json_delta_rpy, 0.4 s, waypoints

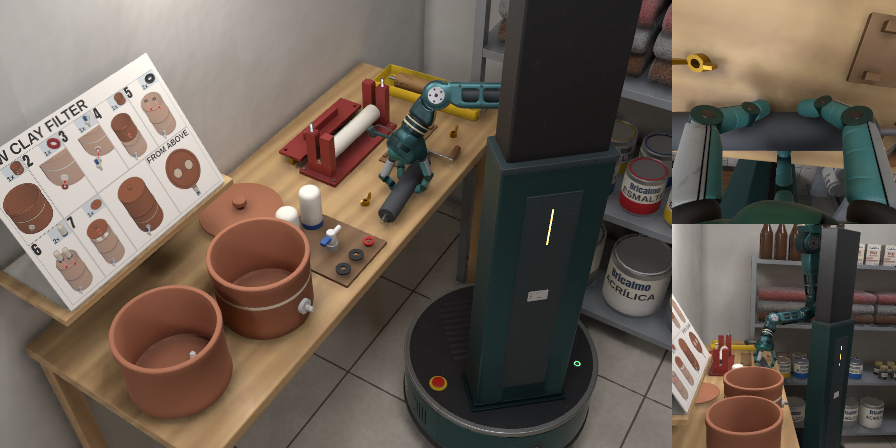R 121 254 802, 6 9 -99, 44 -90 -5, 44, tips 0 -26 149, 22 13 149, -34 20 152. Base. Camera -1302 530 2021, 73 -6 -68, -13 -99 -6

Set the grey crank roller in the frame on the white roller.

{"arm": {"position": {"x": -0.4, "y": 0.0, "z": 28.5}, "grip": 0.19, "thumb": {"thumb_x": 0.0, "thumb_y": 17.6, "thumb_z": -7.4}, "index": {"index_x": -21.8, "index_y": -12.5, "index_z": -11.2}, "middle": {"middle_x": 34.6, "middle_y": -20.4, "middle_z": -16.2}}}
